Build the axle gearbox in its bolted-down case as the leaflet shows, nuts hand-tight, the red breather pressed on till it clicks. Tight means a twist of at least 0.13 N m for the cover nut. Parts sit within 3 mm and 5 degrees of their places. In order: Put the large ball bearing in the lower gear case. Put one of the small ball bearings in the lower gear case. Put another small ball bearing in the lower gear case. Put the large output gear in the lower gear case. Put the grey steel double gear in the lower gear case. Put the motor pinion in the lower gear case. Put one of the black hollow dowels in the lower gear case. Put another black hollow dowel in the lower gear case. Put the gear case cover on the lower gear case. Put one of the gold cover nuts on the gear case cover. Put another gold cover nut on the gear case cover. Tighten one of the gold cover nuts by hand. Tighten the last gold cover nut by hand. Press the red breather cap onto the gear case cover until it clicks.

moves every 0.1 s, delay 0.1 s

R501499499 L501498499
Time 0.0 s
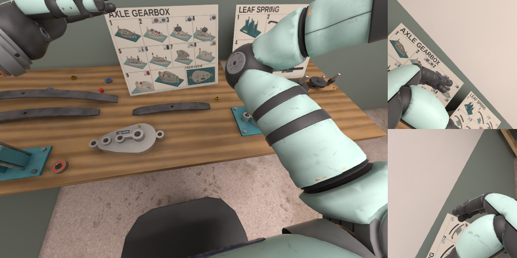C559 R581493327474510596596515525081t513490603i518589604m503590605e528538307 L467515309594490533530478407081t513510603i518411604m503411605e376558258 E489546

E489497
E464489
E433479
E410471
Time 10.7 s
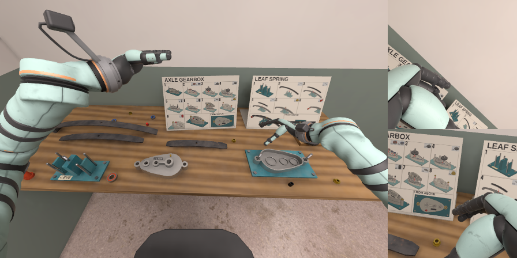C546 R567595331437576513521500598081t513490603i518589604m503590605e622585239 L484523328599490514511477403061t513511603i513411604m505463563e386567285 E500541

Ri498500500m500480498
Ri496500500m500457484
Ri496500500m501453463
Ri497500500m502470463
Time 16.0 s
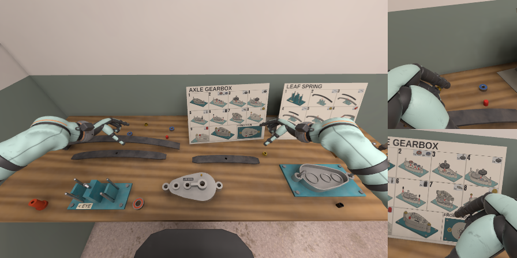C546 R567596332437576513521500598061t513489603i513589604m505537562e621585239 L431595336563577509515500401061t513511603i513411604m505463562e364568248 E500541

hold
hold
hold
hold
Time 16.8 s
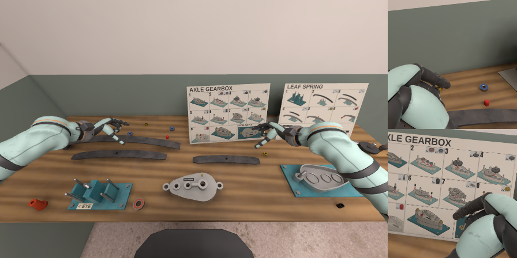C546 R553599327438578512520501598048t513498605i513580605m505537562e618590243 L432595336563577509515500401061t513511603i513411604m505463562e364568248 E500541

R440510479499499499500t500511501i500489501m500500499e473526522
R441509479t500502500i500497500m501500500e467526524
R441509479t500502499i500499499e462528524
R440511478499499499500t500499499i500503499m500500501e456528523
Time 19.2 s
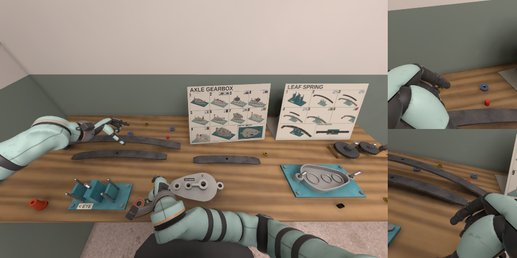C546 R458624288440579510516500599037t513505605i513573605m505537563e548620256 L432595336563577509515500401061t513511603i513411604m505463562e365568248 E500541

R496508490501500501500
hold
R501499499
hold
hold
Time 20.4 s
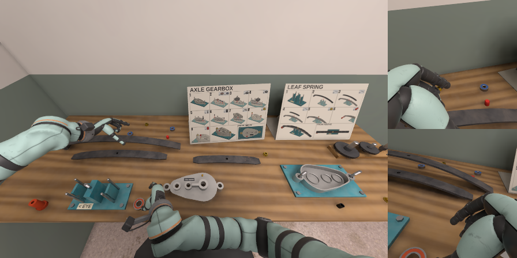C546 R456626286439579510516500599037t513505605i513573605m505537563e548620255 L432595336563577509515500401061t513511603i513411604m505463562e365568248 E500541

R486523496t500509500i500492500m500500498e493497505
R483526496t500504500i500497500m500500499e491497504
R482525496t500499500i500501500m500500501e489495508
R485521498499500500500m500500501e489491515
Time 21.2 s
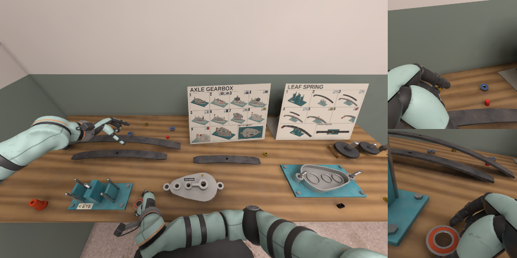C546 R445642285440579510517500599034t513507605i513572605m505537563e542616262 L432595336563577509515500401061t513511603i513411604m505463562e365568248 E500541

R501498499
Rt500503500i500497500
Rt500505500i500495500
Rt500505500
Rt500504500i500495500
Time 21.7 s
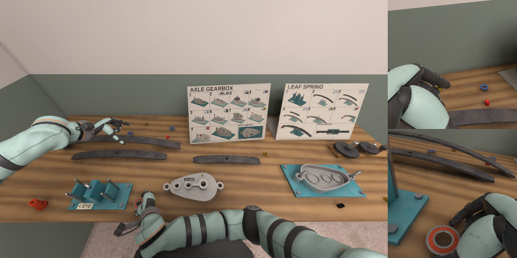C546 R445642285440579510516500599029t513511605i513568605m505537563e542616262 L432595336563577509515500401061t513511603i513411604m505463562e365568248 E500541

Rt500504500i500495500
Rt500504500i500495500
Rt500499500i500498500
Rt500505499i500495499m500500499
Rt500511498i501489498m500500497
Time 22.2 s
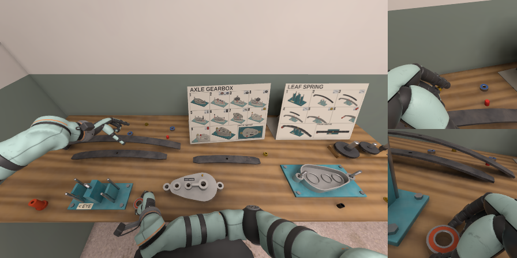C546 R445642285439579510516500599025t513512605i513564605m505537562e542616262 L432595336563577509515500401061t513511603i513411604m505463562e365568248 E500541

Rt501516497i502485497
Rm500500497
Rt501515498i501484497m500500497
hold
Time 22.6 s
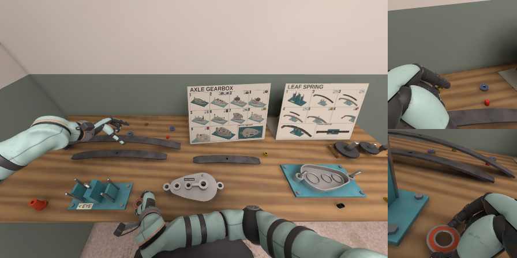C546 R445642285439579510516500599023t513514604i513563605m505537559e542616262 L432595336563577509515500401061t513511603i513411604m505463562e365568248 E500541

Rm500500497
hold
R501497500
R502491500t501516497i502485497m500500498e500496507
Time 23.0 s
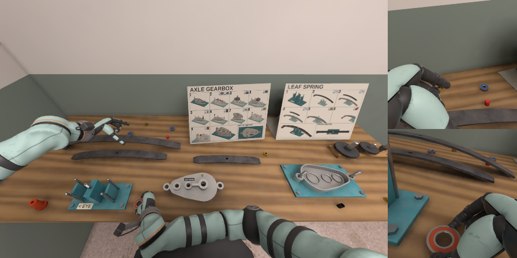C546 R445642285439579510516500599023t513514605i512562605m505537556e542616262 L432595336563577509515500401061t513511603i513411604m505463562e365568248 E500541

R504484502499499500500e501495509
R509481507497498499500e506496508
R514481511497498499500m500501498e511497509
R517484513498498499500e514497510
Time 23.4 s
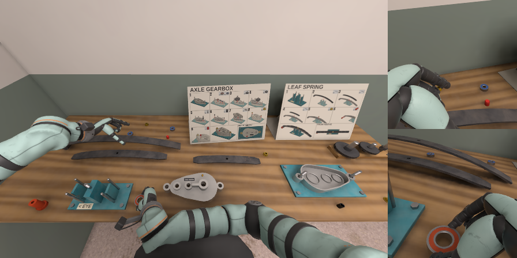C546 R449635288440580506514504599023t513514605i512562605m505537554e545614266 L432595336563577509515500401061t513511603i513411604m505463562e365568248 E500541

R520487514498499499500e517497510
R521489514
R521490514499500500500
R522491513
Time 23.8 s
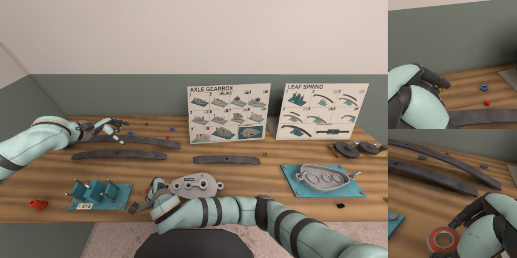C546 R458630294440580503513506599024t513514605i512562605m505538553e553613269 L432595336563577509515500401061t513511603i513411604m505463562e365568248 E500541

R523491513e521494509
R523492512500499500500
R523492512
R523492511
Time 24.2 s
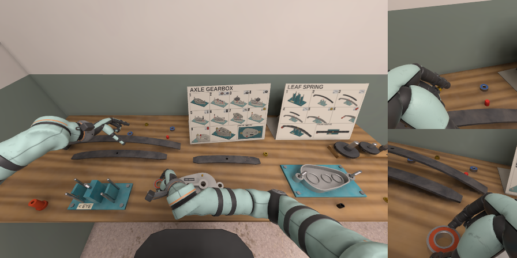C546 R468627300440580502512506599024t513514605i512562605m505538553e563611272 L432595336563577509515500401061t513511603i513411604m505463562e365568248 E500541

R524492511
R524492510e522492505
R525491510e523490505
R530490512e528489503
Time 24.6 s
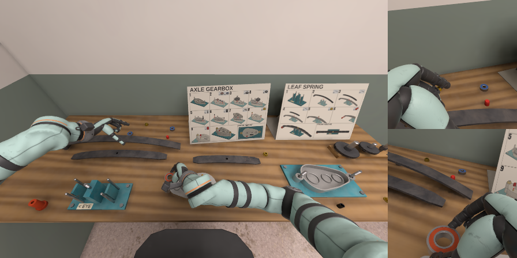C546 R478624305440580502512506599024t513514605i512562605m505538553e574607273 L432595336563577509515500401061t513511603i513411604m505463562e365568248 E500541

R536488513e534486502
R544486515501501500500e542480500
R551484517e549474497
R553483518e551470492
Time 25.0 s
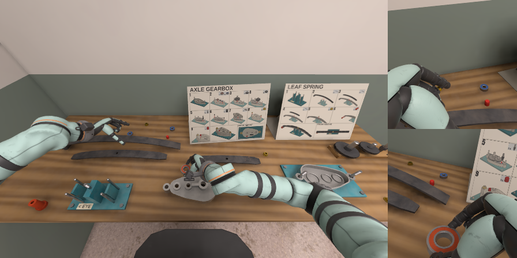C546 R497619311440580503513505599024t513514605i512562605m505538553e592599272 L432595336563577509515500401061t513511603i513411604m505463562e365568247 E500541

R553483517501501501500e549467488
R553483516
R553483516
R553483517501500500500
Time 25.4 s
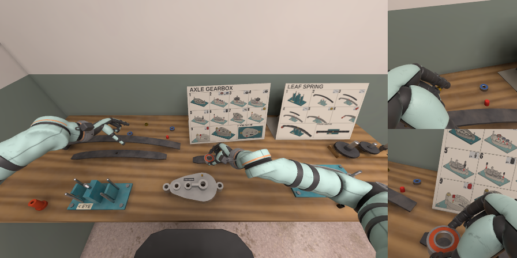C546 R521611318440580504514505599024t512514605i512562605m505538553e613583264 L432595336563577509515500401061t513511603i513411604m505463562e365568247 E500541

R553483517502501500500
R554483516
R554483515501501500500
R553483516502501501500
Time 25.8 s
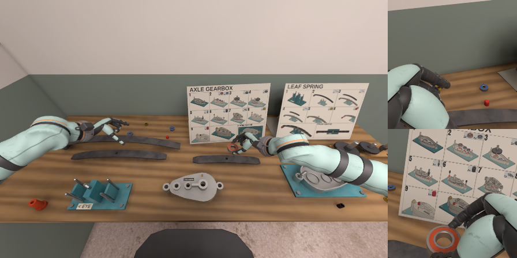C546 R545604325440580507515503599024t512514605i512562605m505538553e626564252 L432595336563577509515500401061t513511603i513411604m505463562e364568247 E500541

R552484516502501501500
R546485514
R537487511502501500500
R521492506
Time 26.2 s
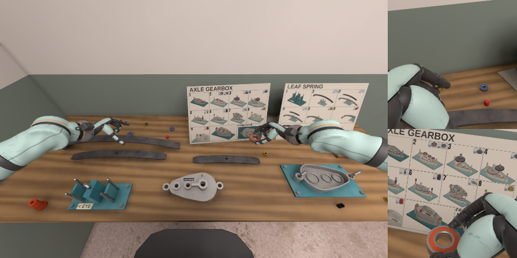C546 R565598331439579510516500599024t512514605i512562605m505538553e629549244 L432595336563577509515500401061t513511603i513411604m505463562e364568248 E500541

R507497501
R500499499500501500500
R499499499
hold
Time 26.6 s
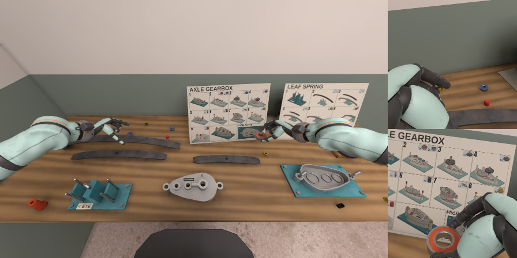C546 R567598332439579510517500599024t512514605i512562605m505538553e629548244 L432595336563577509515500401061t513511603i513411604m505463562e364568248 E500541

hold
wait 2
R499498498
hold
hold
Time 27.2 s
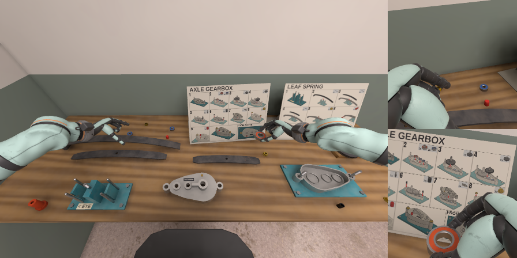C546 R566598332439579511517500599024t512514605i512562605m505538553e629548244 L432595336563577509515500401061t513511603i513411604m505463562e364568248 E500541

hold
B500496500
B500484500
B500469499
B500457499
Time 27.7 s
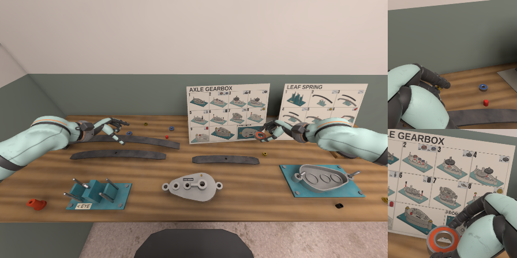C546 R567597332440579510517500599024t512514605i512562605m505538553e635548243 L433596336564576509515500401061t513511603i513411604m505463562e370568248 E500541

B500450499
B500451499
B500460499
B500473499
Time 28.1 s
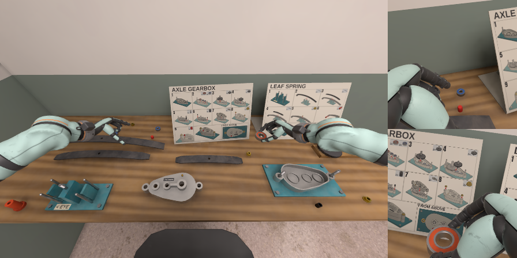C546 R566599332439578510517500599024t512514605i512562605m505538553e628548244 L431594336563577509515500401061t513511603i513411604m505463562e364568248 E500541

hold
hold
hold
R500499499
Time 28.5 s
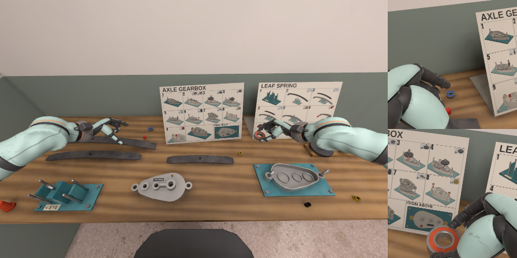C546 R565598332439579510517500599024t512514605i512562605m505538553e629548244 L431595336563577509515500401061t513511603i513411604m505463562e364567247 E500541

hold
hold
hold
hold
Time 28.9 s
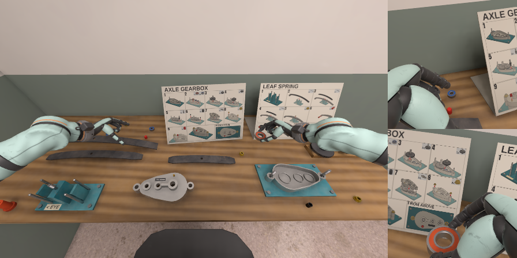C546 R566598332439579510517500599024t512514605i512562605m505538553e629548244 L431595336563577509515500401061t513511603i513411604m505463562e364568248 E500541

hold
R512508490500506500500
R528518481500513500500
R536523476500516500500
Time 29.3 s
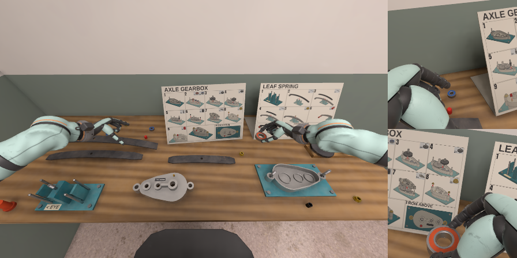C546 R571601329440579514524500597024t512514605i512562605m505538553e631546238 L432595336563577509515500401061t513511603i513411604m505463562e365568247 E500541

R538526474500517500500
R537528473500518500500
R535530473500519500500
R531532473500519499500
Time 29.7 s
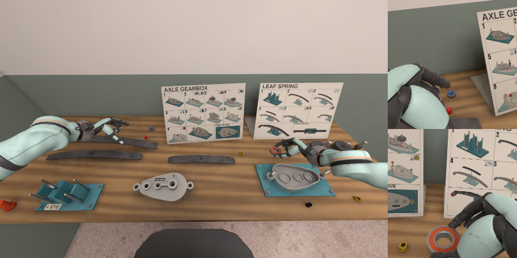C546 R586613318445578529548500588024t512514605i512562605m505538553e631547225 L432595336563577509515500401061t513511603i513411604m505463562e364568248 E500541

R528533473500519499500
R523532474500517499500
R515528478500514499500
R507516487500509499500
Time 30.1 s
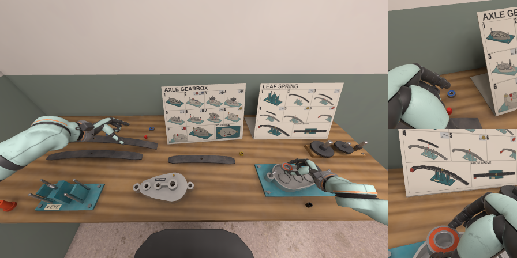C546 R597628307455579542569500572024t512514605i512562605m505538553e629562211 L432595336563577509515500401061t513511603i513411604m505463562e364568248 E500541

R502504496
hold
hold
hold
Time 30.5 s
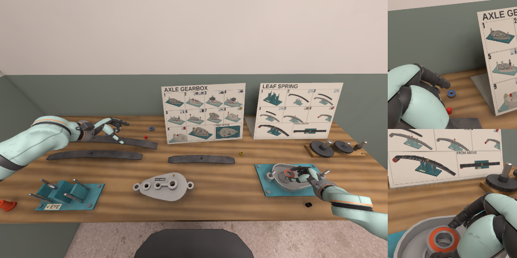C546 R599631306458579545573500569024t512514605i512562605m505538553e629565210 L432595336563577509515500401061t513511603i513411604m505463562e365568248 E500541

hold
R499502498
R498506498
R499509498
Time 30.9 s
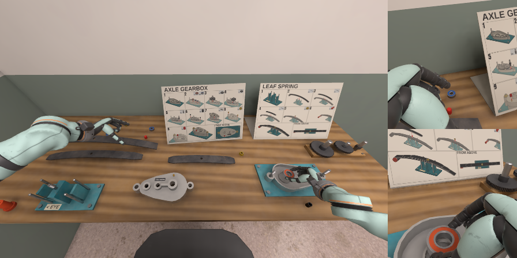C546 R598632305458579545573500569024t512514605i512562605m505538553e628567209 L432595336563577509515500401061t513511603i513411604m505463562e364568248 E500541

R500510499
R500507499
R500504499
R500502499
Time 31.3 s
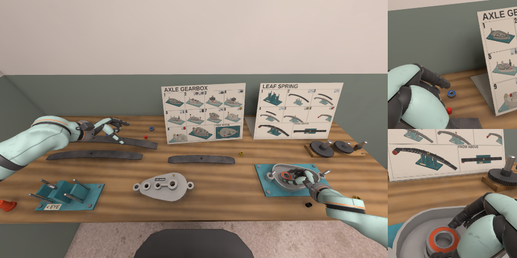C546 R598636305458579545573500569024t512514605i512562605m505538553e627571209 L432595336563577509515500401061t513511603i513411604m505463562e364568248 E500541

R500502499
hold
hold
hold
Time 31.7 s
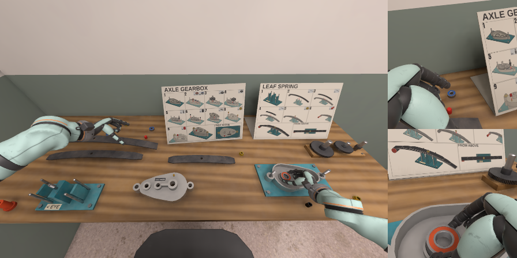C546 R598637305458579545573499569024t512514605i513563605m505538553e627571209 L432595336563577509515500401061t513511603i513411604m505463562e365568248 E500541

R499500499500502501500t500508499i501492499
R499500499500504501500t500501500i500500501
R499499499500504500500t500499500i500501500
R500499499500504500500t500498500i500501500
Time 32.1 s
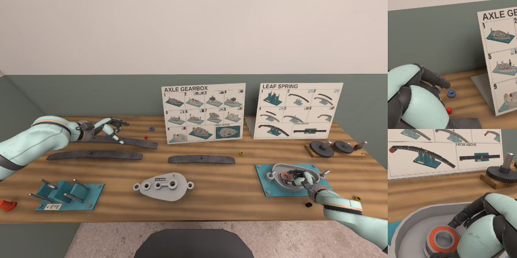C546 R598637305460579546575500566025t512513605i513564606m505538553e626573208 L432595336563577509515500401061t513511603i513411604m505463562e365568248 E500541

R500499499500503500500t500498500i500502499
Rt500497500i500503500
Rt500495500i500506500m500499504
Rt500495500m500500505
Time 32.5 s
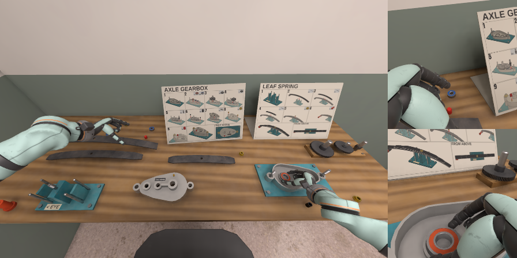C546 R598637305461579548577500563029t512511605i513567606m505538553e626575207 L432595336563577509515500401061t513511603i513411604m505463562e365568248 E500541

Rt500498500i500502500m500500505
Rm500500505
Rt500501500m500499504
R500498500m500499504
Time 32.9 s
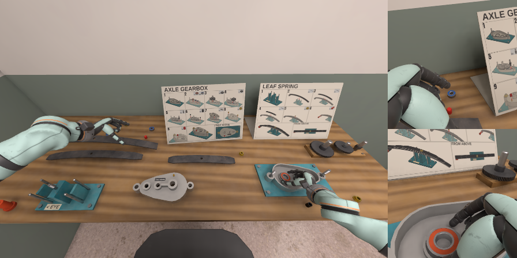C546 R598637305461579548577500563033t512508605i513570606m505537559e626575207 L432595336563577509515500401061t513511603i513411604m505463562e364568248 E500541

hold
Rm500500501
hold
hold
R502488498 L499507512500499500500t500495501i500505501
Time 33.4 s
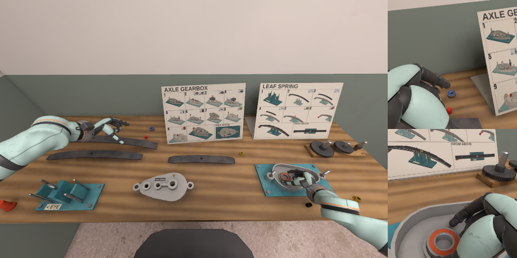C546 R598637305461579548577500563032t512508605i513570606m505536562e626575208 L432595336563577509515500401061t513511603i513411604m505463562e364568248 E500541

R502477497500499500500 L498517526t500489501i500510501
R498470501500495501500e510464507 L498524536500498501500t500488501i500513501
R492465507500490501500 L498529542500497501500t500487500i500513500
R480463518500484501500 L498530544500497501500i500503500
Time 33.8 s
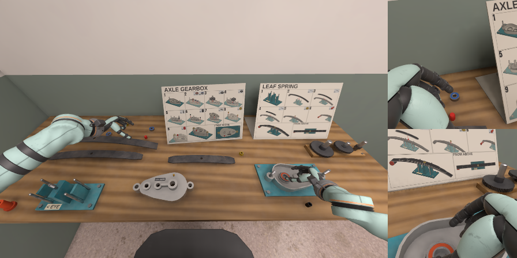C546 R597625306457579544572500569032t512508605i513570606m505536562e630560211 L431605351563577510517499401041t513498605i513425605m505463562e371578259 E500541

R469462528500479501500 L498530544500497501500t500490500i500510500m500500499
R464463532501478501500 L497531544500497501500t500497500i500503500m501500500
R462465532501479501500 L497531543501497501500t500493500i500507500
R461466532501479502500 L496531540501497502500t501479497i501519497m500500498
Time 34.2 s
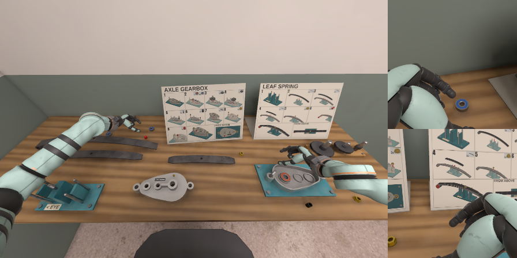C546 R582610319445578529547500588032t512508605i513570606m505536562e631546228 L431620370562578512520499402030t513490605i513432605m505463562e384586272 E500541

R462468531501480502500 L496530537501497502500t500501500i499500500m500500501
R467473526501482501500 L496526530t500506500m500500501
R473479520501486501500 L496521521501498501500i499490501
R484487510501492501500 L497512511i500496500
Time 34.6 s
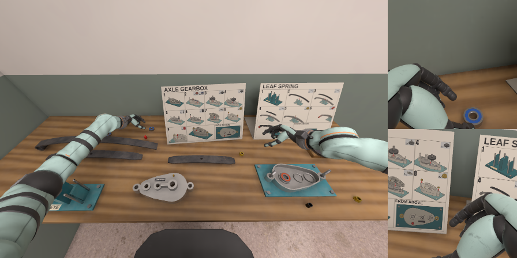C546 R568599331438577514523500597032t512508605i513570606m505536562e629547241 L429632384561578513522499402028t513489604i512433605m505463562e397589282 E500541

R494494502
hold
hold
hold
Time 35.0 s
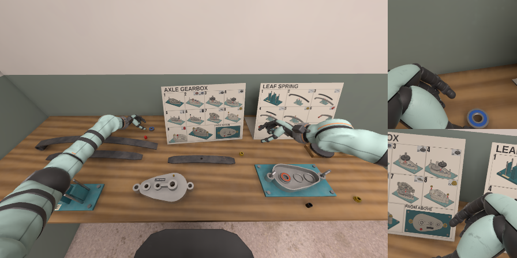C546 R567598332437577513521500598032t512508605i513570606m505536562e629547243 L429633385560578514523500403030t513490604i513432605m505463563e399589284 E500541

hold
L500499500
R499499499
hold
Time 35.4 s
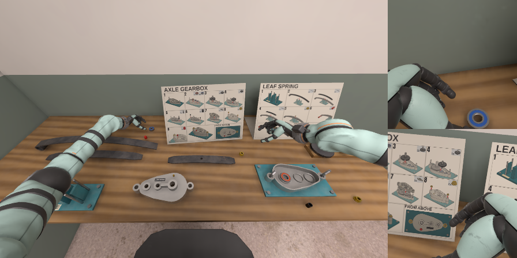C546 R567598332437577513521500598032t512508605i513570606m505536562e629548243 L429633385560578514523500403030t513490604i513432605m505463563e399589283 E500541

R499499499
hold
hold
L504507501500500501500t500497500i500503500
L508515503t500491500i501508500m500500498
